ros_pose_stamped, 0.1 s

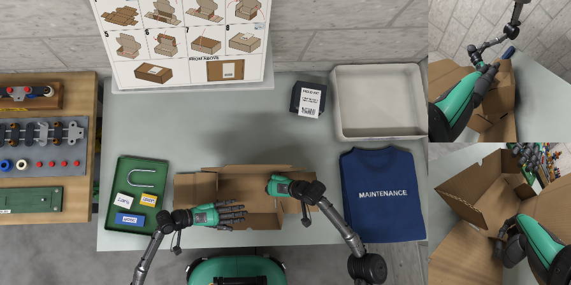R 573 -126 32, 21 -16 -96, 6 99 -15, 0, tips 17 35 106, 20 50 106, 7 45 59, -10 43 56, -22 42 51. L 481 90 54, 20 -48 -86, 5 88 -48, 29, tips 56 -104 74, 26 -143 96, 4 -153 102, -17 -145 97, -40 -123 85. Base. Camera 510 113 1211, 20 -1 -98, -3 -100 0
right_pose: {position: {x: 0.5725, y: -0.1257, z: 0.0320}, orientation: {x: 0.022, y: 0.991, z: -0.080, w: 0.109}}
right_gripper: {position: 0.0000}
right_thumb: {thumb_x: 0.0173, thumb_y: 0.0351, thumb_z: 0.1064}
right_index: {index_x: 0.0202, index_y: 0.0500, index_z: 0.1065}
right_middle: {middle_x: 0.0071, middle_y: 0.0453, middle_z: 0.0587}
right_ring: {ring_x: -0.0100, ring_y: 0.0427, ring_z: 0.0560}
right_little: {little_x: -0.0218, little_y: 0.0417, little_z: 0.0506}
left_pose: {position: {x: 0.4807, y: 0.0896, z: 0.0536}, orientation: {x: -0.002, y: 0.963, z: -0.248, w: 0.103}}
left_gripper: {position: 0.0290}
left_thumb: {thumb_x: 0.0558, thumb_y: -0.1040, thumb_z: 0.0743}
left_index: {index_x: 0.0265, index_y: -0.1431, index_z: 0.0965}
left_middle: {middle_x: 0.0045, middle_y: -0.1528, middle_z: 0.1022}
left_ring: {ring_x: -0.0173, ring_y: -0.1451, ring_z: 0.0971}
left_little: {little_x: -0.0400, little_y: -0.1231, little_z: 0.0853}
base: {forward: 0.0000, left: 0.0000, turn_left: 0.000}

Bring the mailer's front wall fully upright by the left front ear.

right_pose: {position: {x: 0.5738, y: -0.1270, z: 0.0251}, orientation: {x: 0.023, y: 0.991, z: -0.079, w: 0.101}}
right_thumb: {thumb_x: 0.0216, thumb_y: 0.0479, thumb_z: 0.0987}
right_index: {index_x: 0.0206, index_y: 0.0454, index_z: 0.1039}
right_middle: {middle_x: 0.0065, middle_y: 0.0449, middle_z: 0.0623}
right_ring: {ring_x: -0.0101, ring_y: 0.0429, ring_z: 0.0559}
right_little: {little_x: -0.0211, little_y: 0.0408, little_z: 0.0510}
left_pose: {position: {x: 0.4821, y: 0.0890, z: 0.0525}, orientation: {x: -0.002, y: 0.964, z: -0.247, w: 0.100}}
left_gripper: {position: 0.0292}
left_thumb: {thumb_x: 0.0557, thumb_y: -0.1035, thumb_z: 0.0750}
left_index: {index_x: 0.0264, index_y: -0.1431, index_z: 0.0964}
left_middle: {middle_x: 0.0046, middle_y: -0.1529, middle_z: 0.1020}
left_ring: {ring_x: -0.0174, ring_y: -0.1452, ring_z: 0.0970}
left_little: {little_x: -0.0401, little_y: -0.1232, little_z: 0.0855}
